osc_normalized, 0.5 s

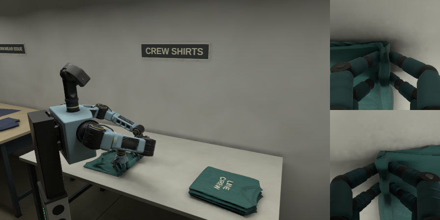R 312 48 22, -3 8 -100, -41 91 9, 5, tips 18 -11 128, 19 10 127, -19 11 128, -19 -10 128. L 488 139 22, -4 8 -100, 44 -89 -9, 5, tips 19 10 128, 19 -11 129, -19 -11 128, -19 9 128. Base. Camera -249 -1229 865, 56 77 -30, 81 -59 -2

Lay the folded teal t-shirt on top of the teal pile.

[-0.001, 0.000, 0.255, -0.042, -0.013, 0.015, 1.00, 0.000, 0.000, 0.000, 0.000, 0.000, 0.000, 0.000, 0.000, 0.000, 0.000, 0.000, 0.000, -0.003, -0.004, 0.255, -0.040, -0.007, 0.001, 1.00, 0.000, 0.000, 0.000, 0.000, 0.000, 0.000, 0.000, 0.000, 0.000, 0.000, 0.000, 0.000, 0.000, 0.000, 0.000]
